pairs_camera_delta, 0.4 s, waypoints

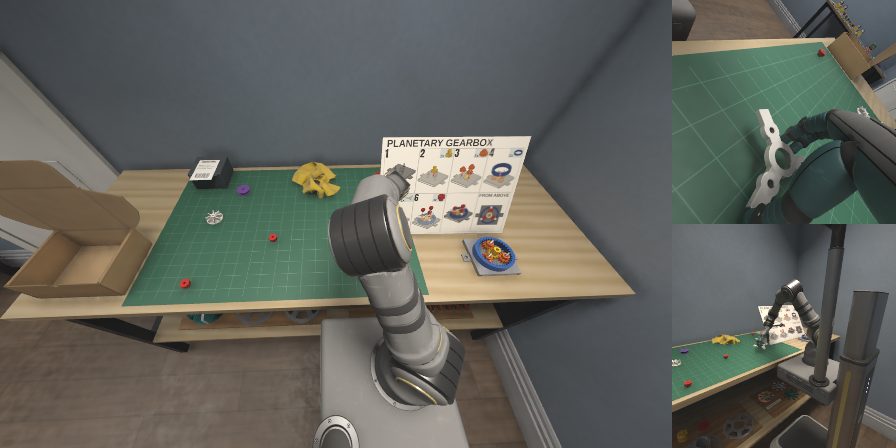R 42 49 684, 0 61 79, -98 16 -12, 68, tips 13 1 104, 20 80 105, 5 81 105. Base. Camera 615, 0 -61 -79

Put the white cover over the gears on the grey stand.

position x=+52 y=-19 z=-56 rotation rx=-0.2 ry=+18.2 rz=+23.7 grip=-15 thumb thumb_x=+0 thumb_y=+8 thumb_z=+0 index index_x=-1 index_y=-5 index_z=+0 middle middle_x=+0 middle_y=-3 middle_z=+1
